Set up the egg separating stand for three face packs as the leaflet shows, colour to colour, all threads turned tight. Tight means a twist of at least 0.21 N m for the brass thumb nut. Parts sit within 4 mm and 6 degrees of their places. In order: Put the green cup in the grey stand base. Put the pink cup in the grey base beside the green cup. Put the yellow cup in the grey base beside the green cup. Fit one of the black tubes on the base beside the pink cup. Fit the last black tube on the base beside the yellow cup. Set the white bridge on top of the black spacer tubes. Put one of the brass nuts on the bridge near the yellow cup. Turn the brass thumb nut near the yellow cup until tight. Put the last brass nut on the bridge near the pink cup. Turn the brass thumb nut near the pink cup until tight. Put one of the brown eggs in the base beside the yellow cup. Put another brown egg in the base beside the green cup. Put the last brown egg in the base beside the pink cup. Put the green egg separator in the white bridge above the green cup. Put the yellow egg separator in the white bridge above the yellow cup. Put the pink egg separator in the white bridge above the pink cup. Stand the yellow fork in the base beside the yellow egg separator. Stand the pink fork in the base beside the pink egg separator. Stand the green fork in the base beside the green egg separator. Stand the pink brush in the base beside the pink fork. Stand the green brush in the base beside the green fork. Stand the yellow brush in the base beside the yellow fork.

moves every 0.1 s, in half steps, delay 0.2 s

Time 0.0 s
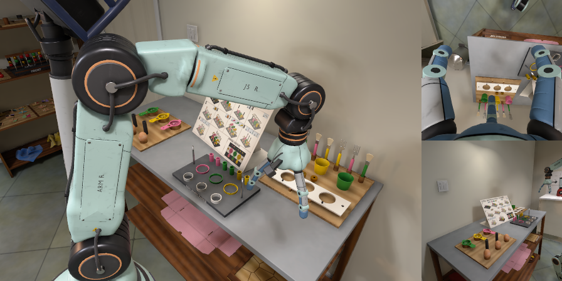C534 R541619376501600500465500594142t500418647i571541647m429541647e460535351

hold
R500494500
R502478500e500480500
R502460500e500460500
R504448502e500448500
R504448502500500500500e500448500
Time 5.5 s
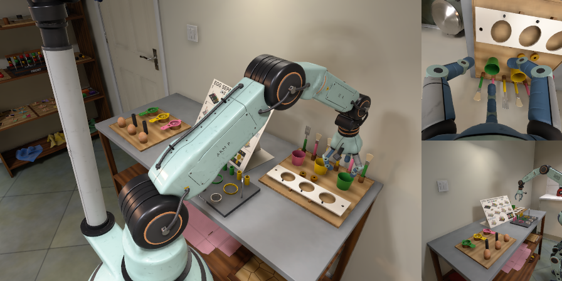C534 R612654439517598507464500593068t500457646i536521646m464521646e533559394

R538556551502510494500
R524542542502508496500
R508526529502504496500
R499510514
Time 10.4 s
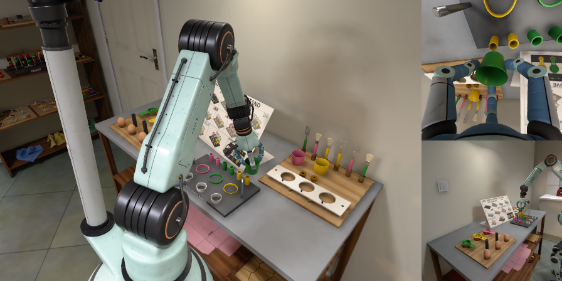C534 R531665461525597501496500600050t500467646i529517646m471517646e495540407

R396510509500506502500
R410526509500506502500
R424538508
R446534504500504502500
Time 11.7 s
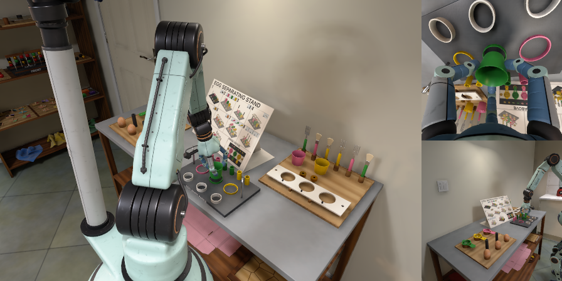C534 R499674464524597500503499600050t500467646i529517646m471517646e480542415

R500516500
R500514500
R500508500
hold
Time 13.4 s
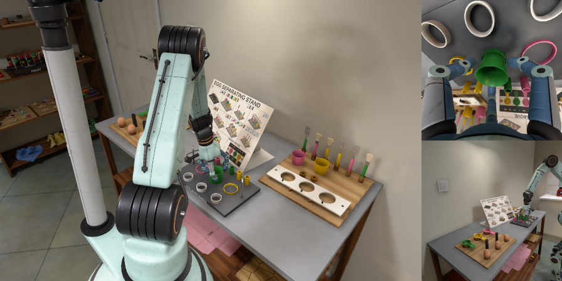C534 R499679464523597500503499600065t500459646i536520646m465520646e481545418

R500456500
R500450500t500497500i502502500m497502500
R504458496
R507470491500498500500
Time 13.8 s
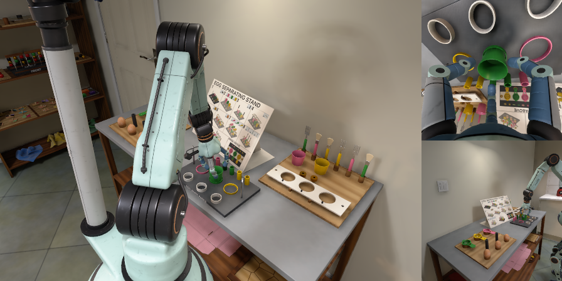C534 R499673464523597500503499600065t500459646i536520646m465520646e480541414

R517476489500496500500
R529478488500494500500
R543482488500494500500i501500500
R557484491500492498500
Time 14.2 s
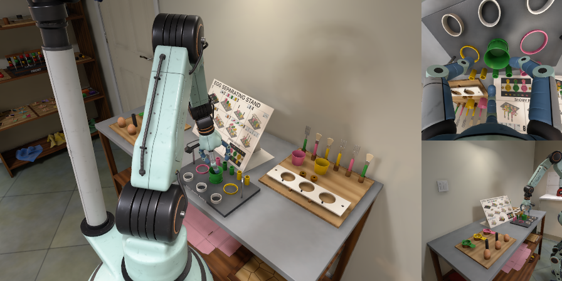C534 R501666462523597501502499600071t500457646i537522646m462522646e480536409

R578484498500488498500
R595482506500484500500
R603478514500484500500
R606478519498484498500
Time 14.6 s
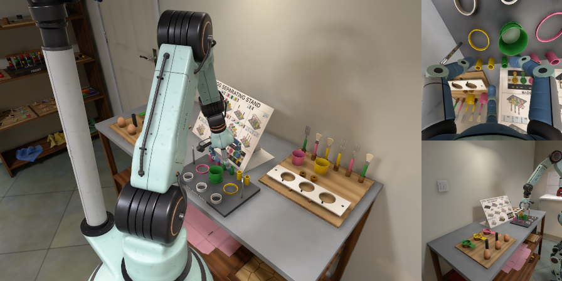C534 R513662461523597502495499600071t500457646i538522646m462522646e485535405

R604478524500482498500
R602480524500482498500
R603478528500484498500
R603478530500484498500
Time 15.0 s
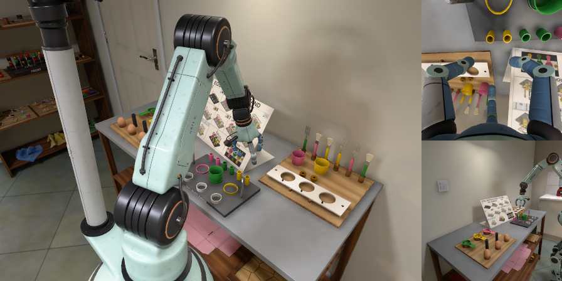C534 R536657465523597504482500598071t500457646i538522646m462522646e495537404

R599478534500484498500
R593482534502484498500
R581488531502486500500
R566492527500488500500
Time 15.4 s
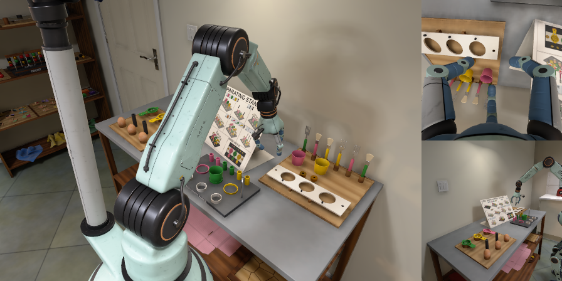C534 R558652471522597507471500596071t500457646i538522646m462522646e504544406

R546500522500492498500
R534510517502494498500
R534528519502494498500
R542544525500492498500
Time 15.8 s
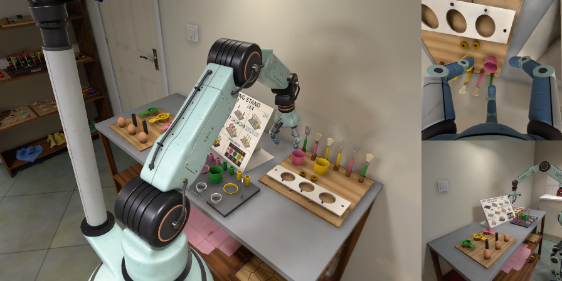C534 R572650478522597509462500593071t500457646i538522646m462522646e512552410

R553560534500490500500
R557566539502490500500
R547562540502490498500
R533550537502492498500
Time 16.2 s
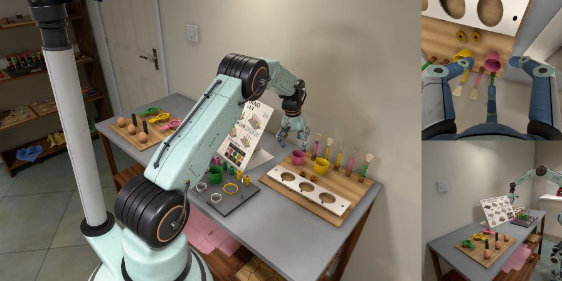C534 R581659483521597510457500590071t500457646i538522646m462522646e518564415

R517534531502494498500
R508524521
R501512512500498500500
R500504504500498500500
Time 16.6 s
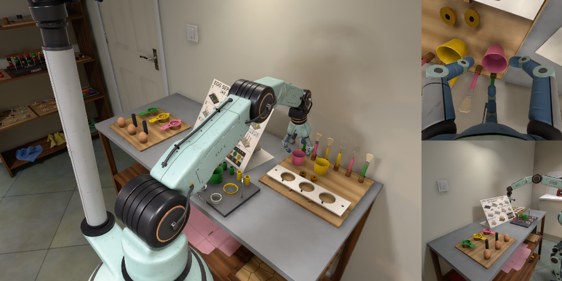C534 R589670491521597512451500587071t500457646i538522646m462522646e523582420

hold
R500500500
R500502500
R498508498
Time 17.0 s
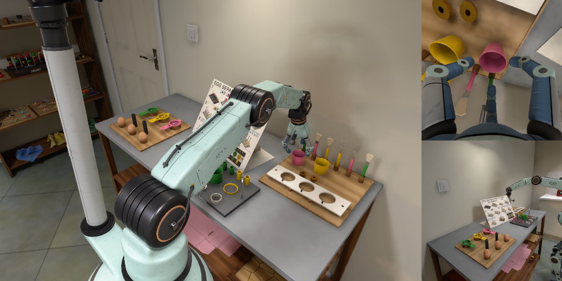C534 R589671492521597512450500587071t500457646i538522646m462522646e524584421

R498516496502502500500t500504500i496498500m504498500
R498526496t500503500m504497500
R498534496t500503500m503498500
R500532498t500503500i496498500m503498500
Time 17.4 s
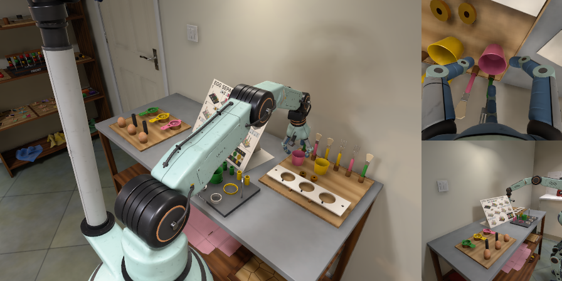C534 R589673492521597512451500587070t500457646i537521646m462522646e524584421

R500522500500500498500t500500501i500500501m500500501
R500510500t500501500
Ri501501500
hold
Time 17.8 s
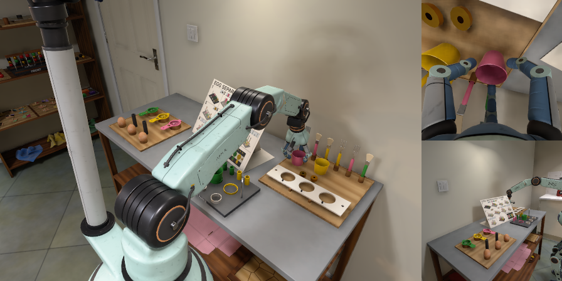C534 R589679492522597513451500587062t500461647i533519646m466520646e524587421

Rt500505500i495497499m505497499
hold
Rt500505500m505497499
Rt500505500i496498500m504497500
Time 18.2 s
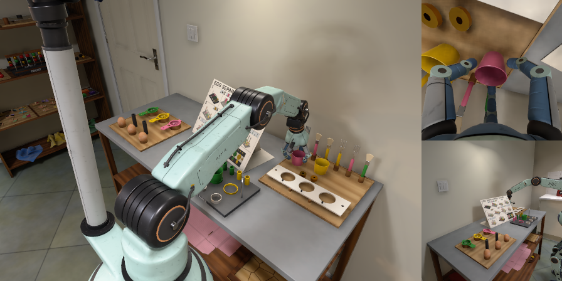C534 R589680492522597513451500587059t500463647i532519646m467519647e524587421

Rt500501500i496498500m500500501
Rt500502499i498499499m503498499
Rt500505498i494496498m508496497
Rt500508497i491494497m511494496
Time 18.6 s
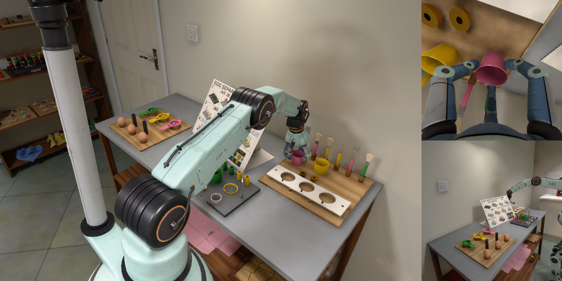C534 R589680492522597513451500587053t500466647i529517647m469518647e524587421

Rt500508498
Rm508495497
Rm508494498
hold
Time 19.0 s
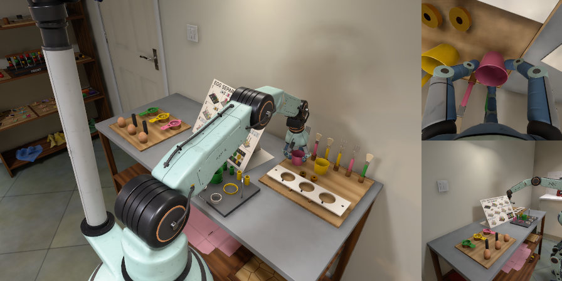C534 R589680492522597513451500587050t500467646i529517646m471517646e524587421

hold
R500488500
R500474500
R500462496
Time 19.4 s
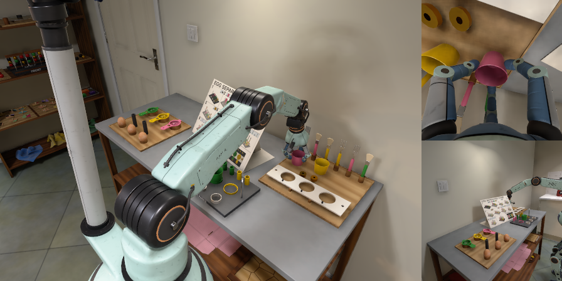C534 R589680492522597512451500587050t500467646i529517646m471517646e524587421

R493458491
R478458478500502500500
R457460465500504502500
R437454461500506502500
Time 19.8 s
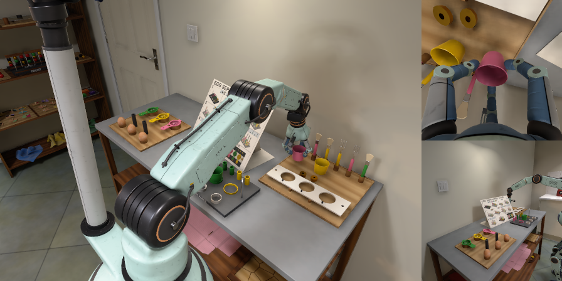C534 R588672490522597513451500587050t500467646i529517646m471517646e523581420

R423448462498508500500
R415448469498508500500
R412450475498506500500
R410450477498506502500
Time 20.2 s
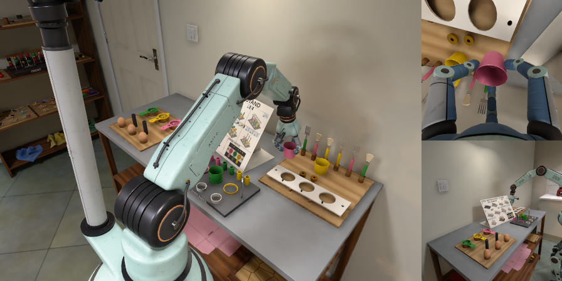C534 R573661482523597512455500589050t500467646i529517646m471517646e515561415

R410448481498508502500
R410450483498508502500
R412460485498506502500
R415484489500506500500
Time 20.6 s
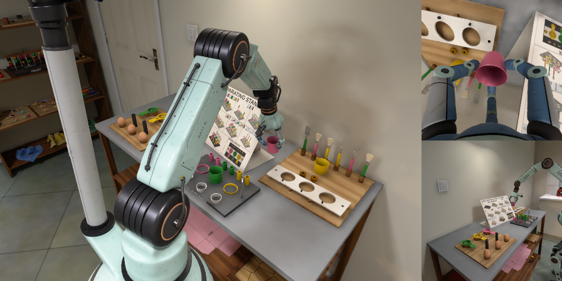C534 R554651477523597510460500592050t500467646i529517646m471517646e504545408

R411506491500506500500
R407520492498508502500
R403526492498508502500
R401528494500508500500
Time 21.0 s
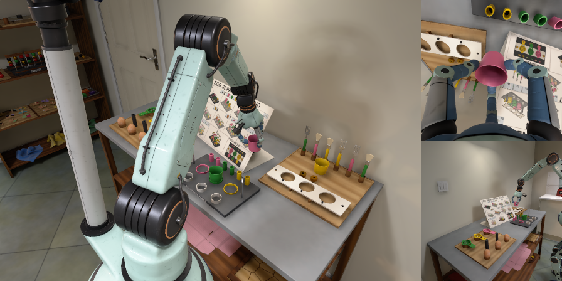C534 R535648474524597509464500593050t500467646i529517646m471517646e494537404

R399530496500506500500
R398530500500506502500
R398530504498508502500
R401528510498508502500
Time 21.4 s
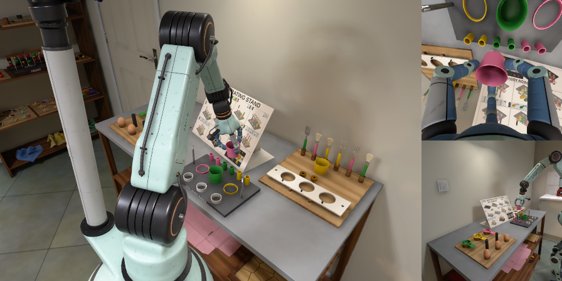C534 R513655473524597508470500595050t500467646i529517646m471517646e485535406

R407528512500506502500
R423526514500506502500
R443528515i492494497
R461542517500504500500
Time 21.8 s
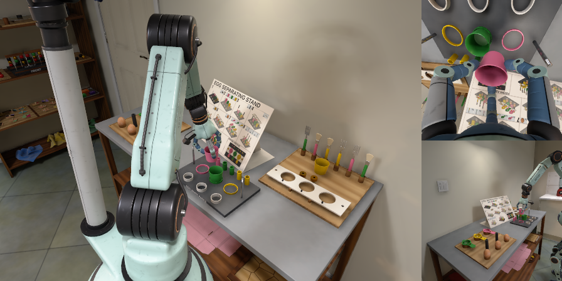C534 R492661475524597506475500597050t500467646i529517646m471517646e476537410

R473554518
R485548515
R491532511
R497514506
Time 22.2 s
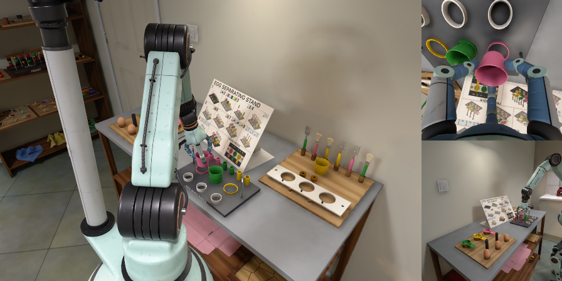C534 R484670478524597505477500597050t500467646i529516646m471517646e472543417

R500504502
hold
hold
R502508500500500502500
R504514500500500504500
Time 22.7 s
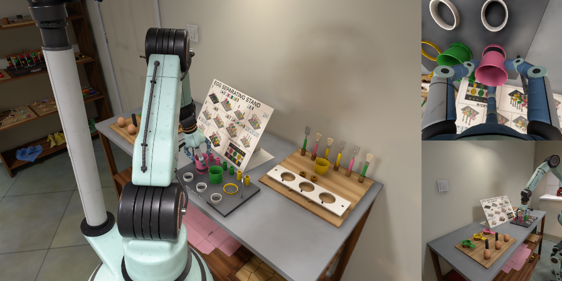C534 R484673480524597506477500597050t500467646i529516646m471517646e472546420

R504518500
R500518500
R500516500
R500512500
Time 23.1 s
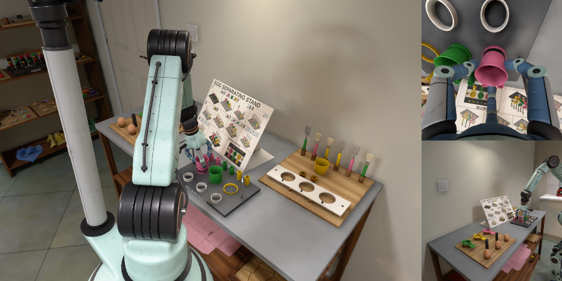C534 R484676480522597506477500597050t500467646i529516646m471517646e472547422

R500508500
hold
hold
Rt500506498i494495498m506496498
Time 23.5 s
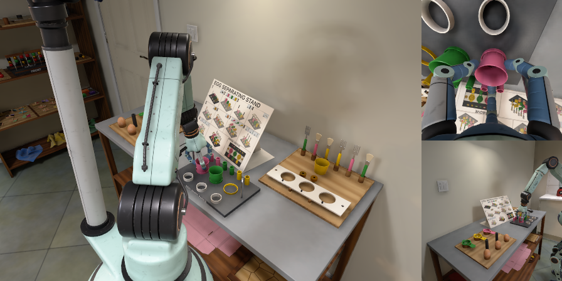C534 R484678480522597506477499597050t500467646i529516646m471517646e472549423

Rt500502500i498498500m502498500
Rt500499500i501501500m499501500
Rt500497500i503502500m497502500
Rt500495500i504503500m496502500
Rt500494500i505503500m495503500
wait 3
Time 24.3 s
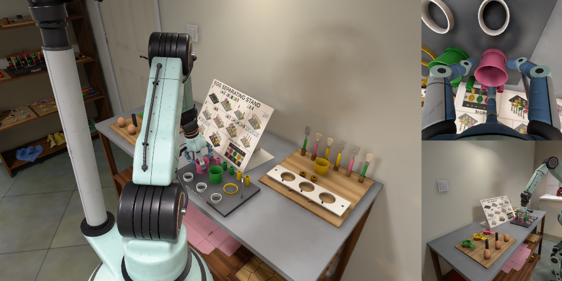C534 R484679480522597506477500597062t500460646i533519646m466520646e472549423

hold
R500486500
R500472500
R500460498
R502456496498502500500t500497500i503502500m497501500
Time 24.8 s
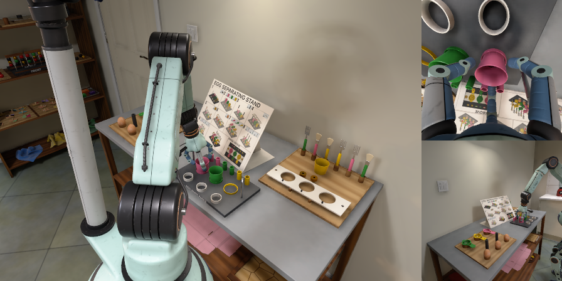C534 R484678480522597506477499597065t500459646i535520646m465521646e472549422

R505460486500506502500
R510468473500508502500
R519470462500510504500
R531470457500514504500
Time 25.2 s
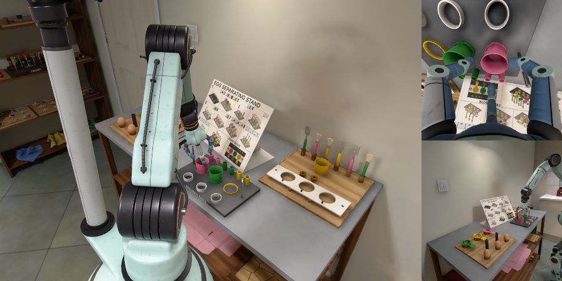C534 R485669478522597505479499598069t500457646i537521646m463521646e473543417

R547474456502518506500
R563480457502520506500
R581482457502524506500
R595480458505526508500
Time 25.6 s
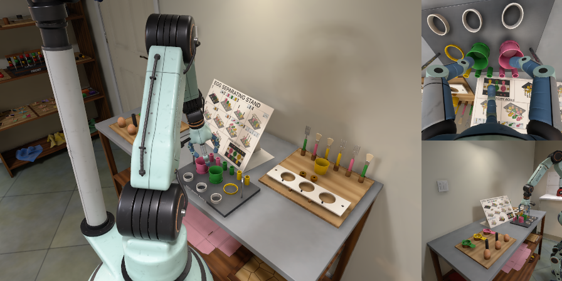C534 R491663470519598505489497599071t500456646i538522646m462521646e477536409

R601478464505528508500
R602478472504528506500
R591480478504524506500
R579486483502520504500
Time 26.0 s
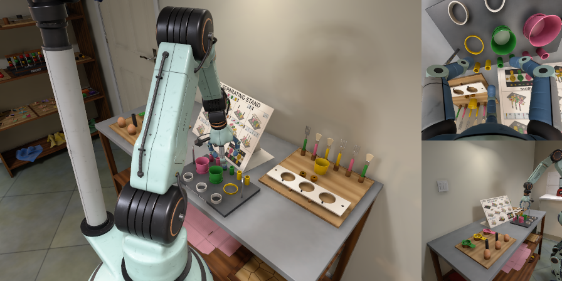C534 R511658461514599505508494599071t500456646i538522646m462521646e486533402

R571496488502518504500
R573508490504520504500
R588514493506524503500
R602518494506526503500
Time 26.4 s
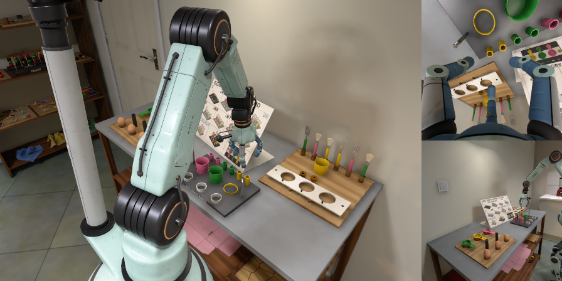C534 R528655457511599505524492597071t500456646i538522646m462521646e494533398

R608520495506528503500
R610520497508528503500
R608518501508528503500
R607518505508528503500
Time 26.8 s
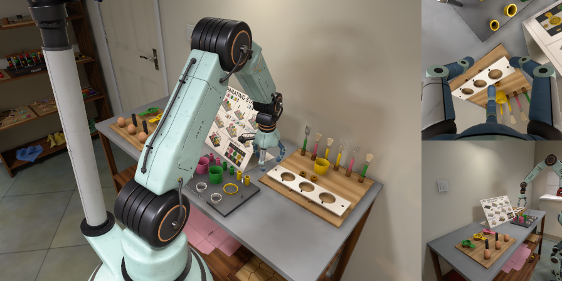C534 R550659456508599508543489590071t500456646i538522646m462521646e505539400

R607520511508528501500
R608520517510528501500
R606520521510528501500
R605518527508528501500
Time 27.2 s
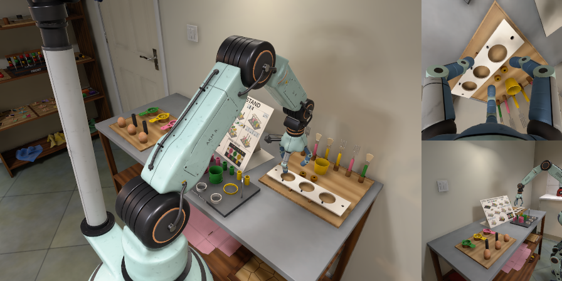C534 R573663457507599512561486578071t500456646i538522646m462521646e518550401

R599520536508528499500
R590520543510526499500
R575520552510524499500
R559520555508522497500
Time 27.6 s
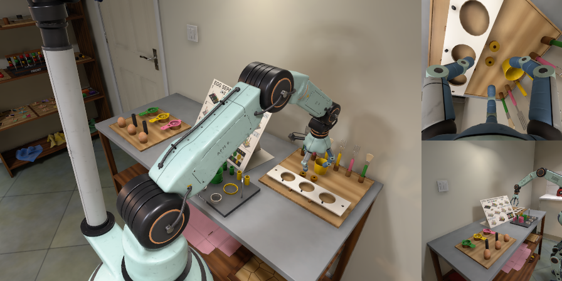C534 R596667463508598516576483562071t500456646i538522646m462521646e530566404

R534516549506516498500
R517510537504510498500
R506504520
hold
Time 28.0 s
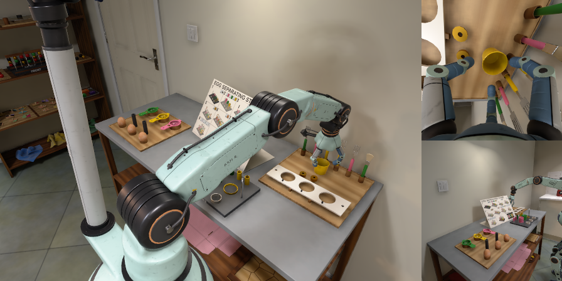C534 R608671474511597520585480549071t500456646i538522646m462521646e536587409

R500500500502500500500
hold
R500500500
hold
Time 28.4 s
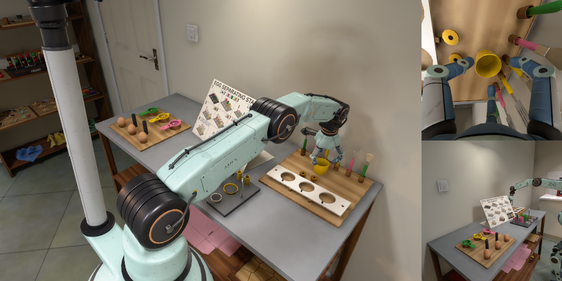C534 R609671476512597521586479547071t500456646i538522646m462521646e537590410

R500506500
R500516500500500498500t500504500i497498500m504498500
R500530500i496497500
R500536500i497498500
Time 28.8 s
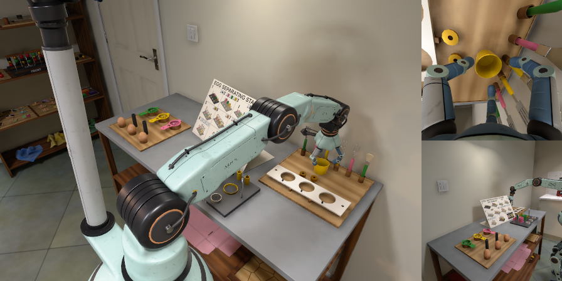C534 R609672476512597521586479547071t500456646i538522646m462521646e537590410

R500532500t500503500i496498500m504498500
R500520500t500501500i500500501m500501500
R500510498m500501500
Ri501500500m499501500
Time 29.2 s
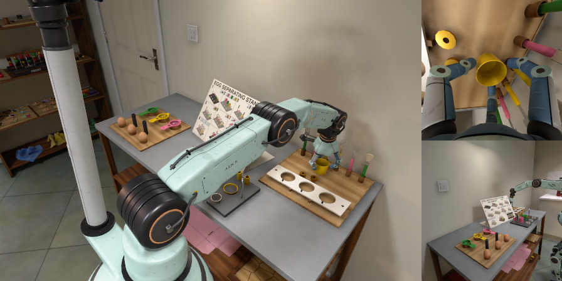C534 R609679476513597521586478547062t500461646i534520646m466519646e537593410

hold
Rt500505500i495497500m504497500
Ri496498500
Rt500505500i496498500
Rt500505500i495498500m504498500
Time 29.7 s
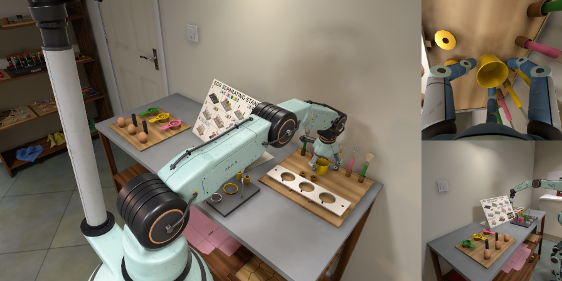C534 R609680476513597521586478547061t500462647i534519647m466520646e537594410

Rt500505500i496497500m504498500
Rt500501500i498499500m502499500
Rt500504498i494496498m506496498
Rt500507497i490494496m510494496
Rm510494497
